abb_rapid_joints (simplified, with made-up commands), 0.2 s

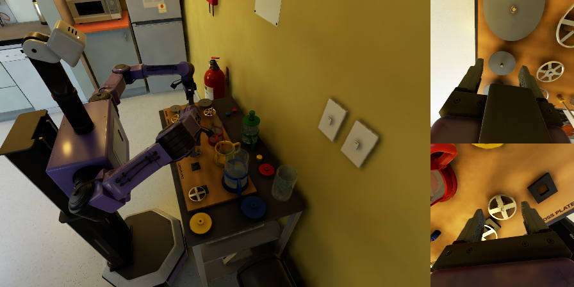R joints 117 -3 60 89 101 74 86, 424 87 36, 0 0 -100, -49 -87 0, 71. L joints 89 80 90 93 -56 -108 48, 483 479 53, 0 0 -100, 1 -100 0, 71. Torso joints 667. Base. Camera 322 -675 818, 18 69 -70, 96 -29 -3
T_ROB_R: MoveAbsJ [117.0,-3.2,60.1,89.3,100.6,73.7,86.4], v10, fine, tool0;
T_ROB_R: g_MoveTo 71.2;
T_ROB_L: MoveAbsJ [89.3,79.8,89.8,93.0,-55.6,-108.2,48.1], v10, fine, tool0;
T_ROB_L: g_MoveTo 71.2;
Set_torso [666.6];
Set_base [0.0,0.0,0.0];

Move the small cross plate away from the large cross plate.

T_ROB_R: MoveAbsJ [115.6,-3.8,59.3,89.0,100.0,72.4,87.2], v50, fine, tool0;
